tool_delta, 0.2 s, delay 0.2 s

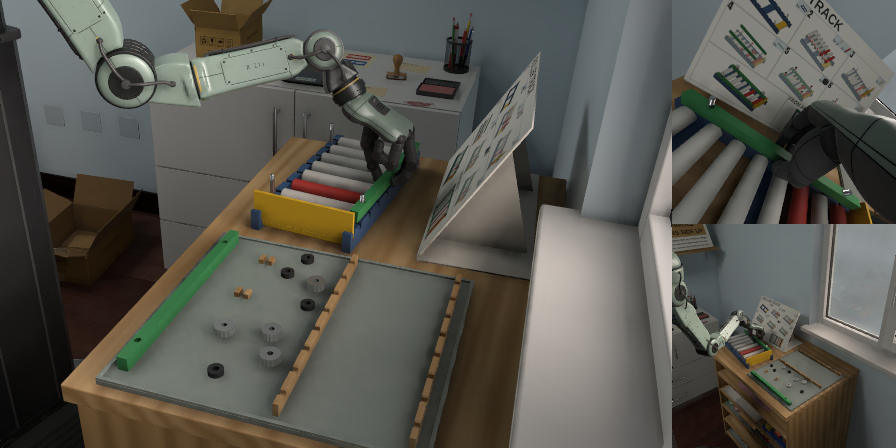R 122 604 1261, 5 100 -1, 92 -5 -39, 18, tips 19 37 148, 30 74 150, 8 74 149, -13 51 68. Base. Camera 668, 2 49 87, 100 -4 0

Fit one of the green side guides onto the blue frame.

R502500500500500500509t500496500i500505500m500504500r500498510 B500500500
